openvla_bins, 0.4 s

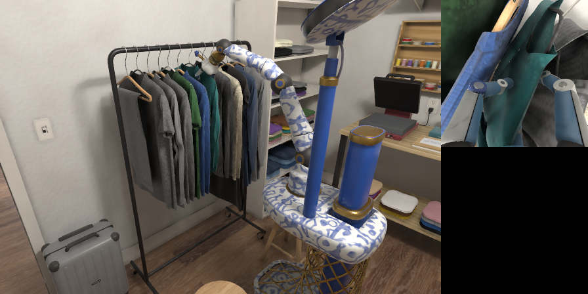R -107 -369 1468, -49 40 77, 74 -28 61, 43, tips 0 -11 143, 30 21 147, -31 25 147. Camera 1633, -1 -91 -41

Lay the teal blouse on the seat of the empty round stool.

127 125 126 135 131 131 50 128 128 128 128 128 128 128 128 128
